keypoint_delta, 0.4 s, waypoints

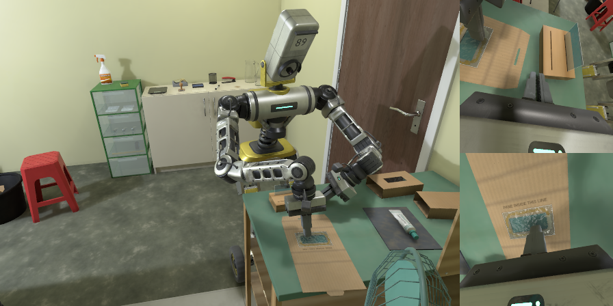R 214 618 700, 11 98 -16, -99 10 -8, 0. L 280 600 833, -71 70 5, -4 -12 99, 5. Base. Camera 638, -2 44 90, 100 4 0

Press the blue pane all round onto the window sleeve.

R510509500504500501495501500 L500499499500500507500501498 B500500500
